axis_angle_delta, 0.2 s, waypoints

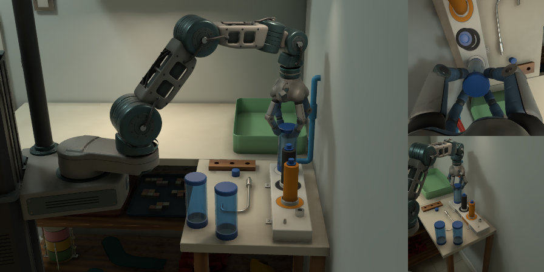R 657 26 176, 0 0 -100, -26 97 0, 52, tips 0 -35 158, 36 0 157, 0 36 158, -35 0 157. Base. Camera 150 -1413 812, 16 90 -40, 98 -18 -3

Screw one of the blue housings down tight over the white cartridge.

position: 0.0 0.0 0.0; rotation: 0.00 0.00 -1.00 28.5; gripper: 3.6; thumb: 0.0 1.3 -0.5; index: -1.8 0.0 -0.6; middle: 0.0 -1.9 -0.7; ring: 1.8 0.0 -0.7
base: 0.0 0.0 0.0
